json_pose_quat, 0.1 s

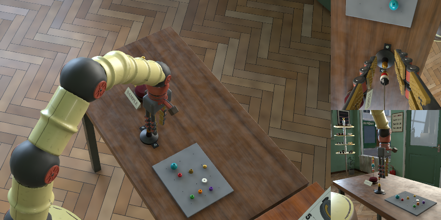R 628 12 142, 0 1 -100, -98 17 0, 37. Camera -192 -575 1602, 49 33 -81, 58 -82 2
{"arm": {"position": [0.628, 0.012, 0.142], "rotation": [0.001, -0.643, 0.766, 0.002], "gripper": 0.037}}

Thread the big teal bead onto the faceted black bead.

{"arm": {"position": [0.611, -0.031, 0.124], "rotation": [0.001, -0.679, 0.734, 0.003]}}
